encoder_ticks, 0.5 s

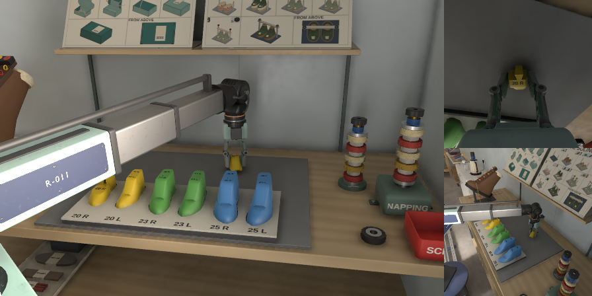R joints -12 92 174 174 0 -91 -39, 839 171 35, 0 0 -100, 78 -63 0, 37. Torso joints 531. Base. Camera 38 -641 532, 63 68 -37, 73 -68 -2
1910,3089,174,174,2049,1007,1606,37,531,0,0,2048

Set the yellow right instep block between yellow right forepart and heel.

1839,3127,130,130,2031,973,1721,26,531,0,0,2048
